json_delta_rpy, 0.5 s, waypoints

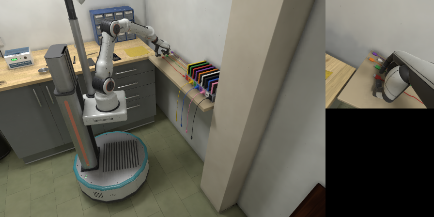R 544 483 920, 1 15 -99, 97 25 5, 12, tips 24 43 155, 25 91 157, 9 62 105, -14 57 94, -30 55 84. Base. Camera 232 -1282 1728, 14 78 -61, 98 -18 -1

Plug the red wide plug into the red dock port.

{"arm": {"position": {"x": 10.7, "y": -4.6, "z": -20.0}, "rotation": {"roll": -0.1, "pitch": 0.1, "yaw": -0.4}, "grip": 0.00, "thumb": {"thumb_x": 0.5, "thumb_y": 6.5, "thumb_z": -1.8}, "index": {"index_x": 0.7, "index_y": -5.8, "index_z": -2.1}, "middle": {"middle_x": -0.3, "middle_y": -0.2, "middle_z": -2.7}, "ring": {"ring_x": -0.3, "ring_y": 0.0, "ring_z": -2.3}, "little": {"little_x": 0.1, "little_y": 0.2, "little_z": -2.0}}, "base": {"forward": 0.2, "left": -0.2, "turn_left": 0.0}}
